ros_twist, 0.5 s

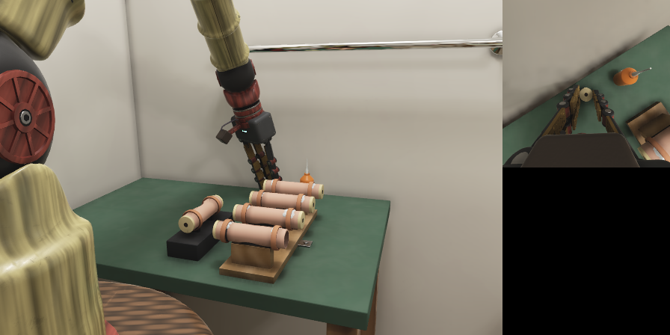R 764 -259 36, 21 -28 -94, -80 -61 0, 27. Camera -233 -183 336, 97 -3 -26, -4 -100 -2

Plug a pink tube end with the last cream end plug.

twist: {linear: {x: -0.092, y: 0.021, z: 0.089}, angular: {x: 0.13, y: 0.09, z: -0.09}}
gripper: {position: 0.018}
